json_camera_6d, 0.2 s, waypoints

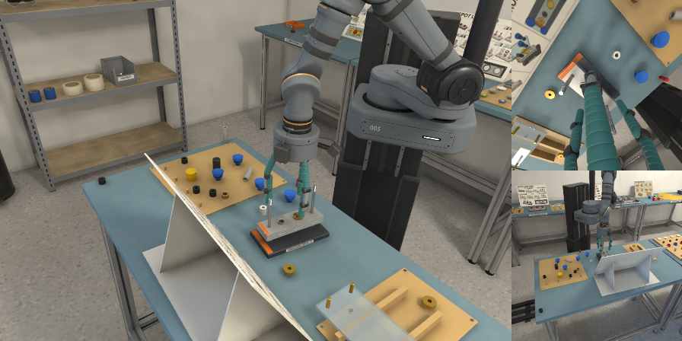R 84 74 974, -3 84 53, -45 -49 75, 88. Base. Camera 678, 2 -84 -54
{"arm": {"position": [0.084, 0.074, 0.974], "rotation": [-0.891, 0.222, -0.397, -0.454, -0.487, 0.746], "gripper": 0.088}, "base": [0.000, 0.000, 0.000]}

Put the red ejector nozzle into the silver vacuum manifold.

{"arm": {"position": [0.089, 0.056, 0.985], "rotation": [-0.924, 0.186, -0.335, -0.383, -0.496, 0.779], "gripper": 0.048}, "base": [0.000, 0.000, 0.000]}
